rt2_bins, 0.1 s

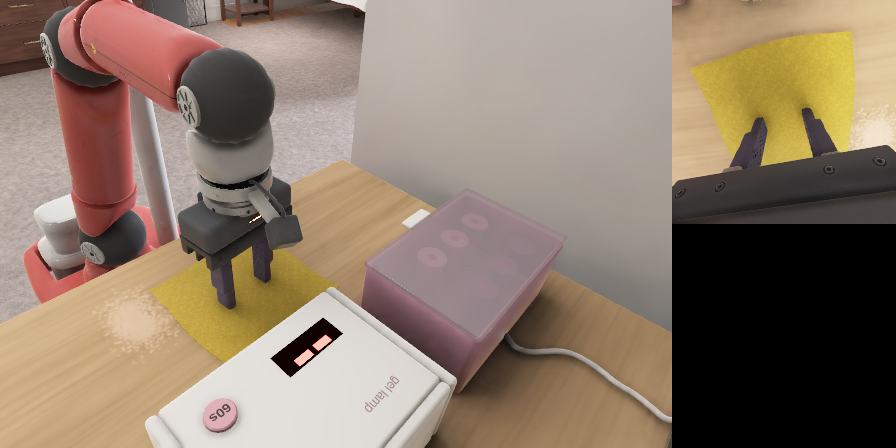R 486 0 774, 0 0 -100, 9 -100 0, 44. Camera 788 -204 1147, -51 60 -62, 73 68 7

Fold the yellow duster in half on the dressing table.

0 127 128 128 128 128 128 153
